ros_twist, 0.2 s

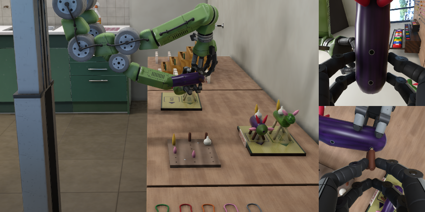R 600 -119 272, 5 37 -93, 84 48 24, 6, tips 19 -10 147, 18 11 147, -18 5 145, -18 -5 146. L 568 -60 228, 16 -93 33, 16 -31 -94, 43, tips 19 29 146, 18 -30 146, -18 -30 146, -18 29 146. Base. Camera 357 -1936 646, 3 96 -27, 100 -3 0

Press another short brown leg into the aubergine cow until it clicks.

right_twist: {linear: {x: -0.005, y: 0.019, z: -0.018}, angular: {x: -0.01, y: 0.01, z: 0.01}}
right_gripper: {position: 0.000}
right_thumb: {thumb_x: 0.000, thumb_y: 0.000, thumb_z: 0.000}
right_index: {index_x: 0.000, index_y: 0.000, index_z: 0.000}
right_middle: {middle_x: 0.000, middle_y: 0.000, middle_z: 0.000}
right_ring: {ring_x: 0.000, ring_y: 0.000, ring_z: 0.000}
left_twist: {linear: {x: 0.000, y: 0.000, z: 0.000}, angular: {x: 0.00, y: 0.00, z: 0.00}}
left_gripper: {position: 0.028}
left_thumb: {thumb_x: 0.000, thumb_y: 0.000, thumb_z: 0.000}
left_index: {index_x: 0.000, index_y: 0.000, index_z: 0.000}
left_middle: {middle_x: 0.000, middle_y: 0.000, middle_z: 0.000}
left_ring: {ring_x: 0.000, ring_y: 0.000, ring_z: 0.000}
cmd_vel: {linear: {x: 0.000, y: 0.000}, angular: {z: 0.00}}
